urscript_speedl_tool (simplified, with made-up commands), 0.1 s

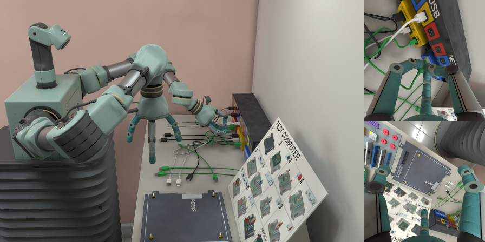R -81 502 960, 0 100 0, -2 0 100, 142, tips 0 -82 147, 71 41 147, -71 41 147. L 174 686 1440, 74 66 11, 66 -75 8, 4, tips 0 6 141, 13 -3 144, -11 1 142. Base. Camera 805, 0 41 91, 100 0 0

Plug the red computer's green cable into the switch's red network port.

right: speedl(in_tool([0.000, 0.004, -0.001, 0.00, 0.00, 0.00]), a=5)
right: rq_move(0)
right: set_thumb([0.000, 0.000, 0.000])
right: set_index([0.000, 0.000, 0.000])
right: set_middle([0.000, 0.000, 0.000])
left: speedl(in_tool([-0.002, 0.038, 0.074, -0.25, -0.18, 0.18]), a=5)
left: rq_move(242)
left: set_thumb([0.000, 0.000, 0.000])
left: set_index([0.000, 0.000, 0.000])
left: set_middle([0.010, -0.001, 0.000])
set_base([0.000, 0.000, 0.00])
